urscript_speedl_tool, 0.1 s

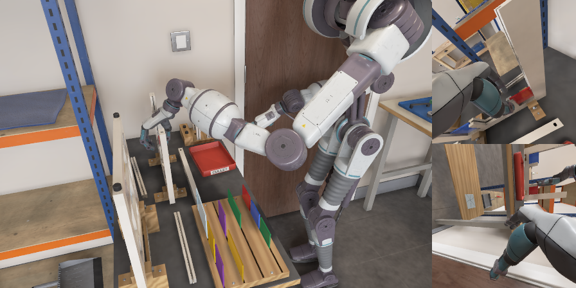R 159 793 1412, -45 69 57, -78 1 -62, 119, tips 21 -14 152, 30 130 154, 6 130 154. L -254 662 1090, 3 100 6, 97 -5 22, 33, tips 30 -31 154, 29 -84 154, 6 -84 154. Base. Camera 774, -2 53 85, 100 4 0

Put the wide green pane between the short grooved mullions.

speedl(in_tool([0.000, 0.000, 0.000, 0.00, 0.00, 0.00]), a=5) # right
rq_move(0) # right
set_thumb([0.000, 0.000, 0.000]) # right
set_index([0.000, 0.000, 0.000]) # right
set_middle([0.000, 0.000, 0.000]) # right
speedl(in_tool([-0.096, 0.074, -0.108, 0.08, -0.03, 0.00]), a=5) # left
rq_move(183) # left
set_thumb([0.000, 0.000, 0.000]) # left
set_index([0.000, 0.000, 0.000]) # left
set_middle([0.000, 0.000, 0.000]) # left
set_base([0.000, 0.000, 0.00])
